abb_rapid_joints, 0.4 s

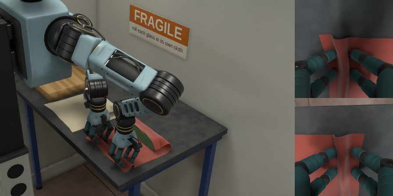R joints 63 67 -123 127 39 -56 -100, 236 -246 15, -1 0 -100, -100 -1 1, 21, tips 18 -18 131, 19 19 131, -19 19 131, -19 -19 130. L joints 65 -5 -120 94 -119 66 111, 235 -76 15, 0 0 -100, 100 0 0, 19, tips 19 17 131, 19 -18 131, -19 -19 131, -19 18 131. Torso joints 808. Base. Camera -395 -1102 896, 56 66 -50, 78 -62 5
T_ROB_R: MoveAbsJ [63.0,66.9,-123.0,127.3,39.0,-56.3,-100.1], vmax, fine, tool0;
T_ROB_R: g_MoveTo 20.7;
T_ROB_R: Set_thumb [18.4,-18.2,130.5];
T_ROB_R: Set_index [18.6,18.7,130.6];
T_ROB_R: Set_middle [-18.6,19.2,130.6];
T_ROB_R: Set_ring [-18.6,-19.0,130.4];
T_ROB_L: MoveAbsJ [65.3,-4.9,-120.3,93.6,-119.1,66.4,111.4], vmax, fine, tool0;
T_ROB_L: g_MoveTo 19.1;
T_ROB_L: Set_thumb [18.6,16.8,131.0];
T_ROB_L: Set_index [18.6,-18.5,130.7];
T_ROB_L: Set_middle [-18.6,-19.3,130.6];
T_ROB_L: Set_ring [-18.6,18.1,131.1];
Set_torso [808.2];
Set_base [0.0,0.0,0.0];

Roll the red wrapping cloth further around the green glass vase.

T_ROB_R: MoveAbsJ [63.4,66.3,-122.6,126.1,40.2,-56.0,-101.0], vmax, fine, tool0;
T_ROB_R: g_MoveTo 8.0;
T_ROB_R: Set_thumb [18.4,-11.0,130.9];
T_ROB_R: Set_index [18.6,12.0,130.9];
T_ROB_R: Set_middle [-18.6,12.4,130.9];
T_ROB_R: Set_ring [-18.6,-12.0,130.8];
T_ROB_L: MoveAbsJ [65.5,-4.7,-120.1,92.5,-118.3,66.0,110.0], vmax, fine, tool0;
T_ROB_L: g_MoveTo 5.6;
T_ROB_L: Set_thumb [18.6,8.8,131.0];
T_ROB_L: Set_index [18.6,-12.2,130.7];
T_ROB_L: Set_middle [-18.6,-13.0,130.6];
T_ROB_L: Set_ring [-18.6,10.4,131.0];
Set_base [-0.1,0.0,0.0];
